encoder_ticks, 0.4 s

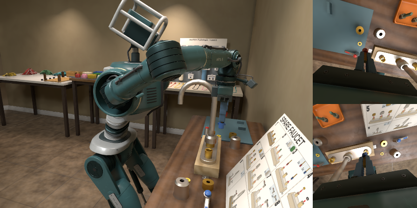R joints 121 36 -105 104 115 -89 64, 424 -134 219, 0 -1 -100, 0 -100 1, 7. L joints 124 40 -117 105 113 -80 58, 440 174 176, 1 0 -100, 0 -100 0, 7. Torso joints 358. Base. Camera 410 -904 458, -28 92 -26, 95 30 3
3430,2456,856,3227,3358,1037,2779,7,3458,2501,720,3244,3337,1132,2703,7,358,0,0,2048

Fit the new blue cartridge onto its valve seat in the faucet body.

3383,2485,817,3362,3288,1126,2869,0,3452,2388,754,3304,3358,1190,2857,0,358,0,0,2048
